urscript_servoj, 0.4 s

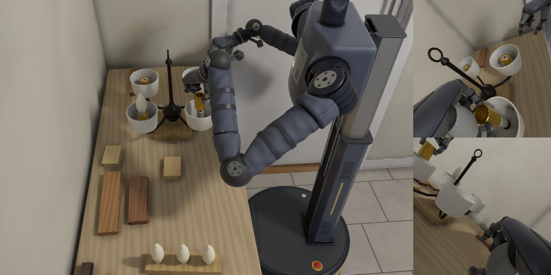R joints -29 24 35 131 79 -55 -40, 393 -325 962, 47 24 -85, 76 38 53, 32, tips 15 14 124, 15 79 126, 6 44 74, -10 40 66, -21 39 60. L joints 54 27 -47 126 56 -94 26, 436 29 1061, 0 0 -100, -67 75 0, 17, tips 15 -25 124, 15 -69 125, 7 -45 63, -10 -43 56, -22 -42 51. Torso joints 737. Base. Camera 389 1093 1894, 2 -72 -69, -100 -3 0
servoj([-0.5060, 0.4143, 0.6154, 2.2849, 1.3709, -0.9615, -0.7020]) # right
rq_move(170) # right
set_thumb([0.015, 0.014, 0.124]) # right
set_index([0.015, 0.079, 0.126]) # right
set_middle([0.006, 0.044, 0.074]) # right
set_ring([-0.010, 0.040, 0.066]) # right
set_little([-0.021, 0.039, 0.060]) # right
servoj([0.9492, 0.4734, -0.8124, 2.1998, 0.9760, -1.6473, 0.4581]) # left
rq_move(210) # left
set_thumb([0.015, -0.025, 0.124]) # left
set_index([0.015, -0.069, 0.125]) # left
set_middle([0.007, -0.045, 0.063]) # left
set_ring([-0.010, -0.043, 0.056]) # left
set_little([-0.022, -0.042, 0.051]) # left
set_torso([0.737])
set_base([0.000, 0.000, 0.0000])

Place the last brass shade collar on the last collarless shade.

set_index([0.015, 0.079, 0.125]) # right
set_middle([0.006, 0.044, 0.075]) # right
set_little([-0.021, 0.040, 0.060]) # right
servoj([0.9276, 0.4781, -0.8260, 2.2019, 0.9535, -1.6289, 0.4532]) # left
rq_move(250) # left
set_thumb([0.016, -0.042, 0.119]) # left
set_index([0.017, -0.052, 0.120]) # left
set_ring([-0.010, -0.044, 0.055]) # left
set_little([-0.021, -0.041, 0.051]) # left
set_base([0.000, 0.000, -0.0002])
